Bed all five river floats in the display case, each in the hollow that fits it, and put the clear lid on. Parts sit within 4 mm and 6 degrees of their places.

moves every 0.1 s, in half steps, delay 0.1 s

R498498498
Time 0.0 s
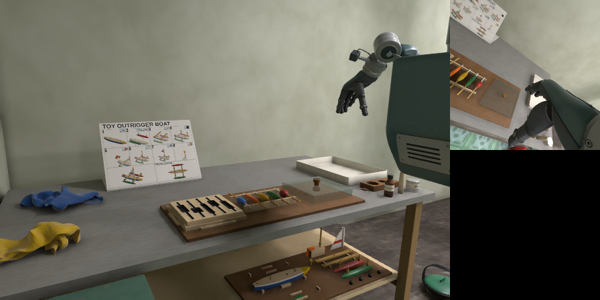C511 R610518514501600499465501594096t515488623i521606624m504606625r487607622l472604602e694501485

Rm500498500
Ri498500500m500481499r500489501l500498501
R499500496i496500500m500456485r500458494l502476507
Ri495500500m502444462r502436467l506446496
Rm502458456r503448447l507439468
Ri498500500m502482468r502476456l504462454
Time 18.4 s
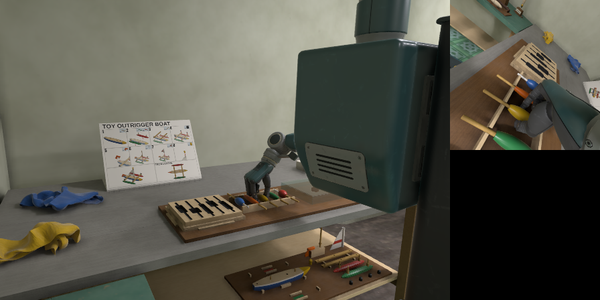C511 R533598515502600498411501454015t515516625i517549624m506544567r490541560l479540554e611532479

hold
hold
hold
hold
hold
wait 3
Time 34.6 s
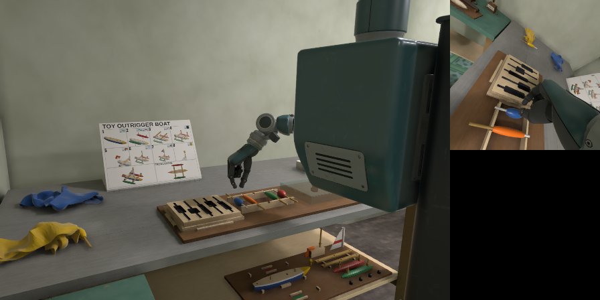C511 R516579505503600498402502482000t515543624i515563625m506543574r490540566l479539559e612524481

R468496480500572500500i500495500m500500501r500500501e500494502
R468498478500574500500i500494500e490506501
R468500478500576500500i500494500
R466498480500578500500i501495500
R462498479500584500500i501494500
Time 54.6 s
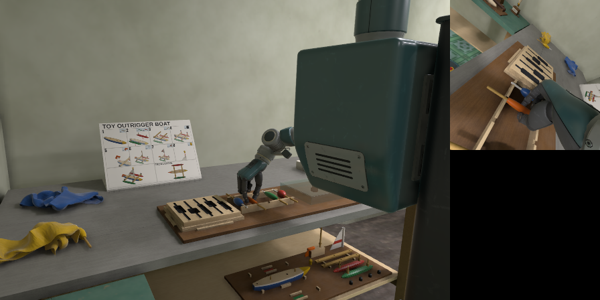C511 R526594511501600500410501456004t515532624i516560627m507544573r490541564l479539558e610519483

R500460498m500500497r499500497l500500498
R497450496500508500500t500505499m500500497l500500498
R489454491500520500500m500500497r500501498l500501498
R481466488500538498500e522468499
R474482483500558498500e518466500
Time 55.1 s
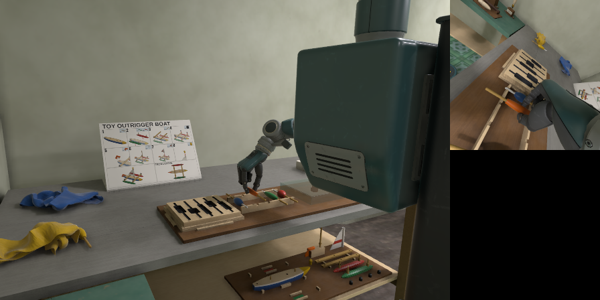C511 R525585511501600500407501462005t515531624i516558626m507544568r490541560l479540555e613515483

R470492480500566500500e512456501
R474496481500560500500e500454504
R476498483500552500500e489456505
R476498483500550500500e479462505
R478498483500550500500e475466505
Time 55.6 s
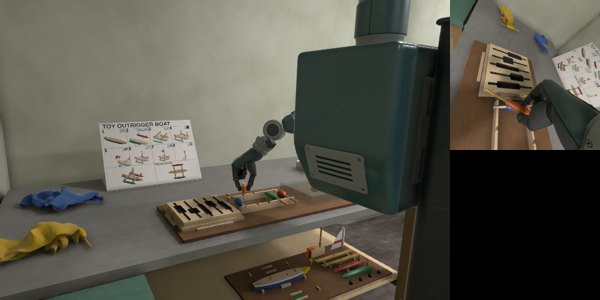C511 R519583507502600500401502513005t515531625i516558626m507544567r490541560l479541554e614503484

R478500483500550500500e473482505
R478500483500550500500t501507498i501494498m500500499r499501499l500500499
R476498485502554500500
R470498482502570500500
R463498475502586500500
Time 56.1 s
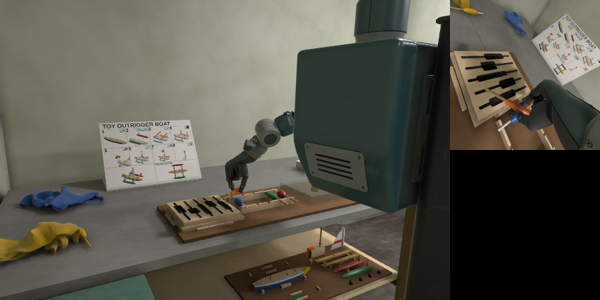C511 R513583503502600499417503556005t515531624i516558626m507544567r490542559l478541554e608501485

R457498473502594500500e403520504
R457498473502596500500e387516498
R457498473502596500500e383522487
R461500471500594500500e386526480
R461500471500594498500
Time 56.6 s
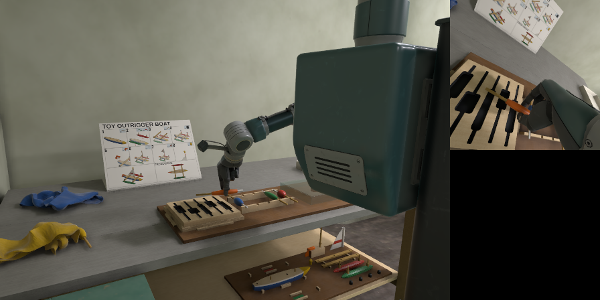C511 R503583497501600499486501599005t515531624i516559626m507544567r490542559l478541554e583507485

R461504471500594498500
R459502473500594498500
R463510473500592498500e396532445
R467516474500580500500
R472518478502566500500
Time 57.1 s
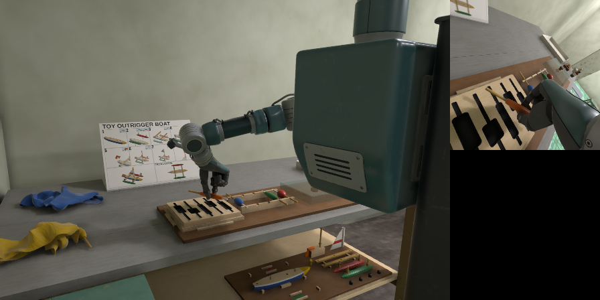C511 R492584491501600499566500575005t515531624i516559626m507544567r490542559l478541554e554516474

R482518486502548500500
R489514491500528500500
R497508496500512500500
R500504498
hold
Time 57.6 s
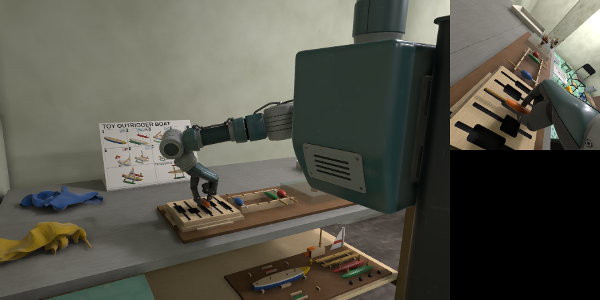C511 R487588488501600500589499545005t515531624i516559626m507544567r490542559l478541554e543521465

R500498498500500500500
hold
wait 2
R502502498502502500500
R502504500
R502506500504504502500
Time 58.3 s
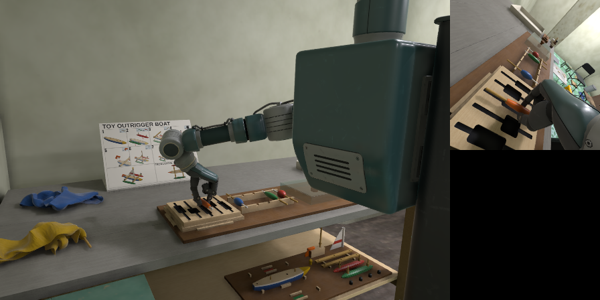C511 R487588488501600500590499544005t515531624i516559626m507544567r490542559l478541554e543522464

R502508500504504502500
R502508498t502506498
R500506498
hold
hold
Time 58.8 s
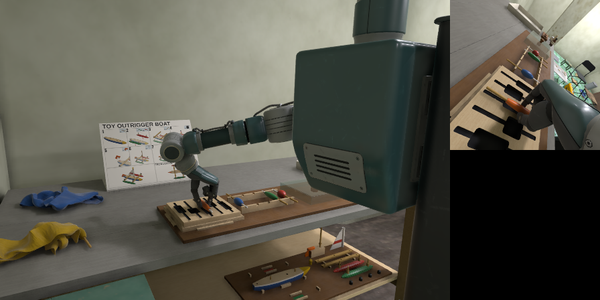C511 R487590489500600502591499542005t516531624i516559626m507544567r490542559l478541554e543523464

hold
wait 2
R500500498500496500500
R502500498500492500500
R502500496498492500500
R500498496498492500500
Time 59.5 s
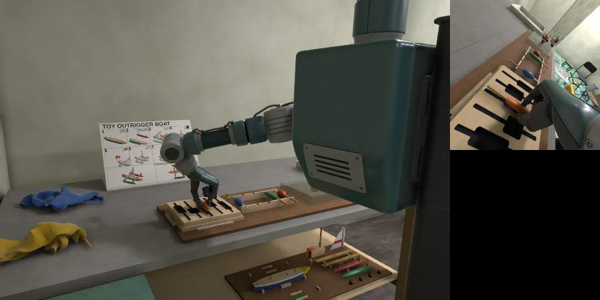C511 R487590489500600502590499545005t516531624i516558626m507544567r490542559l478541554e543523465

R500498498
hold
hold
hold
Rt500503499i501497499
Rt500499500i500499500
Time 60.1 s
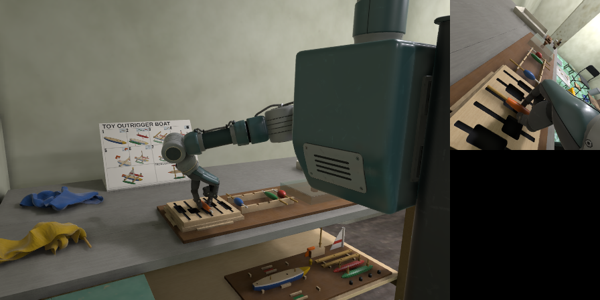C511 R488590489500600501588500548005t516531624i516558626m507544567r490542559l478541554e544523465

Ri500501500
Rt500499500i499502500
Rt500498500i499503500
Rt500497500i499503500
Rt500493500i500509499m500500502r500500502l500500502
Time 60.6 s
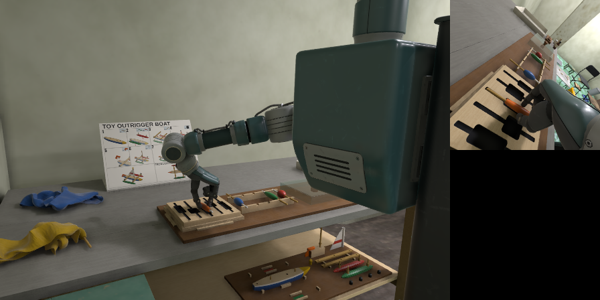C511 R488590489500600501588500548009t516529624i515561626m507544567r490542559l478541554e544523465

Rt500495500m500498504r500500503l501498503
Rt500498500m500499504r500501503
Rt499501500m500499504r500500502l501499504
R500496496i499500500r500500502
R500492496m500500502l500500502
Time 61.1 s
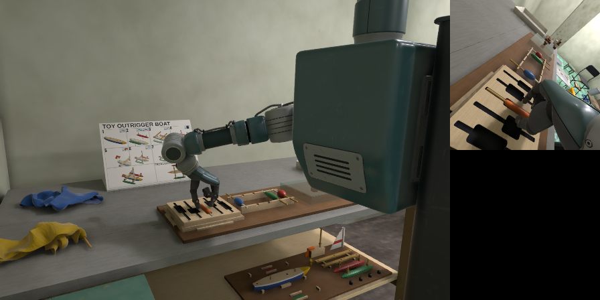C511 R488590489500600501588500548017t515524624i515570625m507543571r490542562l479539558e544523465

R502482498i500499500m500501502r500500502l500500501
R502468500r500499501
R509466505r500499501
R523474511r500499501
R542486521
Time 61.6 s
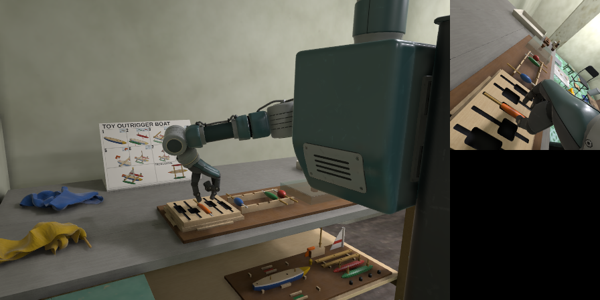C511 R489584490500600501588500548016t515525624i515569625m507543574r490541565l478539559e545520467

R560492534r500499501
R577498542
R587500547
R589500549e578478538
R589498549500502498500e572466533
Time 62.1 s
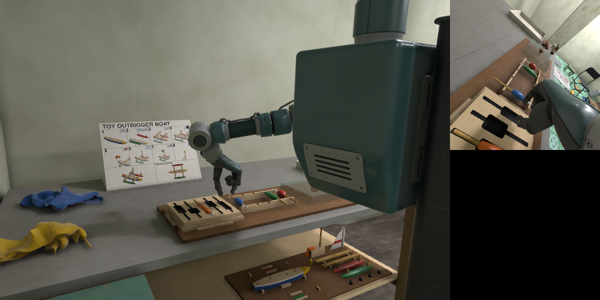C511 R508583500500600501588500548016t515525624i515569625m507543574r490540566l479539559e562519477

R589496549
R589500549500502500500
R589500549
R589500549e575488511
R589498549e574486507
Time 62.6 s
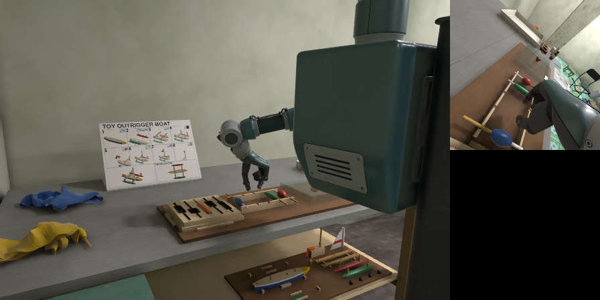C511 R532583514500600500589500546016t515525624i515569625m507543574r490540566l479539559e584514484

R587498549500502498500e570488503
R581502544e563494500
R570506539e551496498
R553510529
R534510518
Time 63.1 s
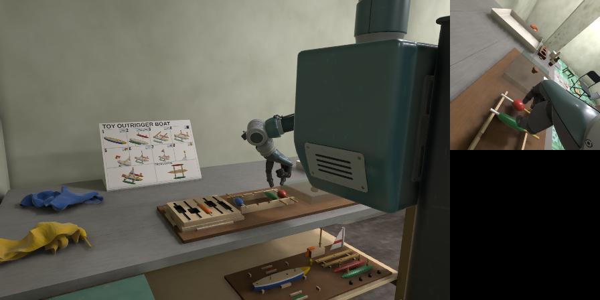C511 R553584526500600500589500545016t515525624i515569625m507543574r490540566l479539559e602512485

R519506508
R508502501
hold
R499500496
hold
hold
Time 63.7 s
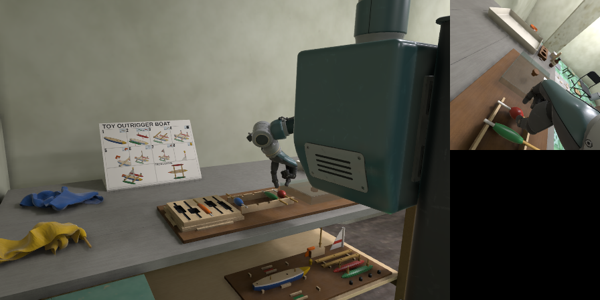C511 R557586528500600500589500546016t515525624i515569625m507543574r490540566l479539559e605512485

hold
R499504496t500497500i500503500
R499510496502502500500
R499518494
R499522492
R501524492
